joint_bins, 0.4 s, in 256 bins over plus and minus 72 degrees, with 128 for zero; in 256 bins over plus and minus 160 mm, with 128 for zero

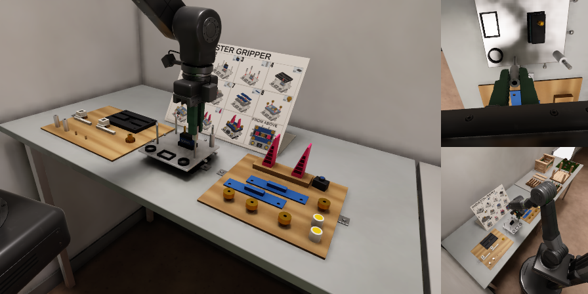R joints 24 38 93 0 49 -101, 457 -248 114, 0 0 -100, 98 -22 0, 13. Torso joints 485. Base. Camera -116 -477 399, 85 24 -47, 31 -95 7

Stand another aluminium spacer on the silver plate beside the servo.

128 130 129 128 125 128 0 128 128 128 128
